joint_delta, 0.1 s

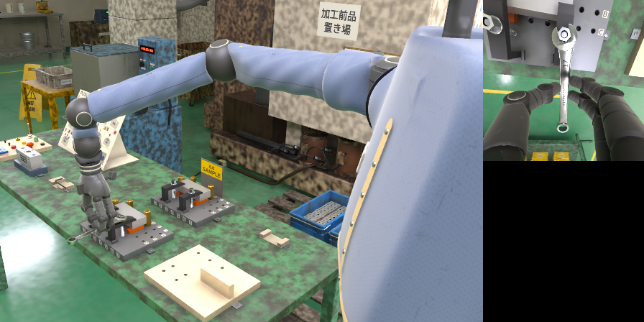R joints 89 42 -110 72 -72 8 -28, 868 -423 83, -7 3 -100, -86 50 7, 12, tips 0 -16 176, 15 18 178, -15 18 179. Torso joints 841. Base. Camera 256 731 825, 14 -91 -38, -99 -17 4

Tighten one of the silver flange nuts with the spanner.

R509497483494516508538489t500512494i500488496m500484494 B500500500
